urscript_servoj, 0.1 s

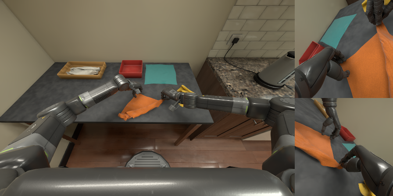R joints 69 50 -101 108 8 -28 72, 485 -112 40, 28 20 -94, 77 55 34, 0, tips 12 46 123, 21 47 125, 8 54 127, -13 47 122, -28 49 109. L joints 54 29 -68 87 47 -55 20, 539 72 19, 1 0 -100, -83 56 -1, 34, tips 15 -22 124, 21 -71 125, 4 -72 125, -13 -72 122, -27 -74 109. Torso joints 369. Base. Head 0 53. Camera 69 -1 593, 60 0 -80, 0 -100 0
servoj([1.2043, 0.8769, -1.7688, 1.8924, 0.1464, -0.4870, 1.2537]) # right
rq_move(255) # right
set_thumb([0.012, 0.046, 0.123]) # right
set_index([0.021, 0.047, 0.125]) # right
set_middle([0.008, 0.054, 0.127]) # right
set_ring([-0.013, 0.047, 0.122]) # right
set_little([-0.028, 0.049, 0.109]) # right
servoj([0.9426, 0.5143, -1.1793, 1.5101, 0.8169, -0.9552, 0.3531]) # left
rq_move(164) # left
set_thumb([0.015, -0.022, 0.124]) # left
set_index([0.021, -0.071, 0.125]) # left
set_middle([0.004, -0.072, 0.125]) # left
set_ring([-0.013, -0.072, 0.122]) # left
set_little([-0.027, -0.074, 0.109]) # left
set_torso([0.369])
set_base([0.000, 0.000, 0.0000])
set_head([0.0005, 0.9182])

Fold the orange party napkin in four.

servoj([1.2052, 0.8767, -1.7696, 1.8924, 0.1474, -0.4869, 1.2529]) # right
rq_move(254) # right
set_thumb([0.020, 0.078, 0.106]) # right
set_index([0.019, 0.029, 0.115]) # right
set_middle([0.005, 0.039, 0.119]) # right
set_ring([-0.013, 0.048, 0.122]) # right
set_little([-0.027, 0.049, 0.110]) # right
servoj([0.9384, 0.5115, -1.1803, 1.5065, 0.8119, -0.9507, 0.3541]) # left
set_thumb([0.015, -0.022, 0.125]) # left
set_ring([-0.012, -0.072, 0.122]) # left
set_base([0.000, 0.000, -0.0001])
